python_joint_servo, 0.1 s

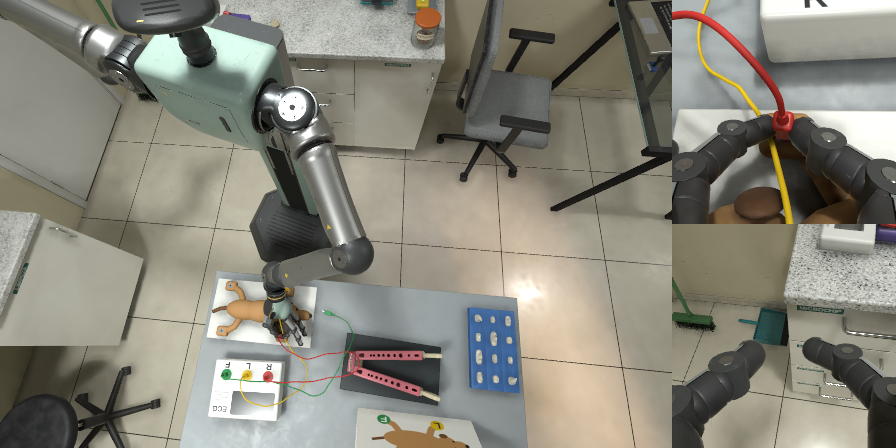R joints 3 111 -104 134 -56 -43 2, -226 -554 254, -75 -39 -53, -47 88 1, 23, tips 0 -21 145, 23 103 129, 0 19 147, -23 102 129. L joints 74 46 -128 104 -12 -65 -138, 563 302 65, 69 26 -67, 26 -96 -11, 6, tips 0 12 143, 23 -77 146, 0 -12 146, -23 -77 146. Torso joints 883. Base. Camera 503 537 1263, -29 -16 -94, -37 93 -4
right.servo_j([0.056, 1.929, -1.821, 2.341, -0.976, -0.742, 0.041])
right.gripper.move(0.023)
right.move_thumb(0.000, -0.021, 0.145)
right.move_index(0.023, 0.103, 0.129)
right.move_middle(0.000, 0.019, 0.147)
right.move_ring(-0.023, 0.102, 0.129)
left.servo_j([1.295, 0.797, -2.240, 1.809, -0.217, -1.132, -2.403])
left.gripper.move(0.006)
left.move_thumb(0.000, 0.012, 0.143)
left.move_index(0.023, -0.077, 0.146)
left.move_middle(0.000, -0.012, 0.146)
left.move_ring(-0.023, -0.077, 0.146)
torso.move(0.883)
base.move(0.000, 0.000, 0.000)

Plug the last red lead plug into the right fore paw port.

right.servo_j([0.056, 1.927, -1.822, 2.340, -0.976, -0.743, 0.041])
left.servo_j([1.292, 0.789, -2.246, 1.799, -0.207, -1.131, -2.403])
left.gripper.move(0.000)
left.move_thumb(0.000, -0.008, 0.132)
left.move_middle(0.000, 0.022, 0.126)
